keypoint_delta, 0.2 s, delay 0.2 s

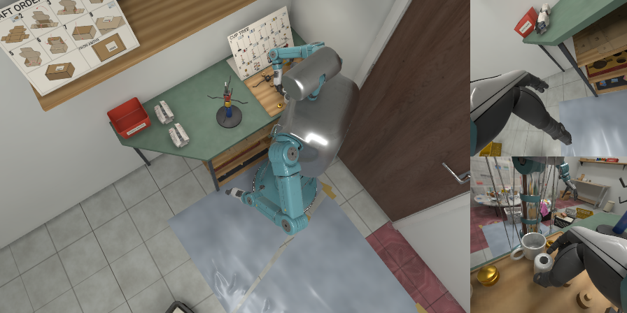R 247 1753 1113, 48 85 -24, -45 0 -89, 33, tips 15 14 124, 15 79 126, 7 44 74. L -40 1785 449, 0 100 0, 89 0 -46, 96, tips 15 12 123, 21 -106 124, 4 -106 125. Base. Camera 2586, -3 93 36, 100 3 0

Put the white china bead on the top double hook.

R500504499497501497502501507t500506500i500495500m500500500 Li500500500m500500500 B500500500
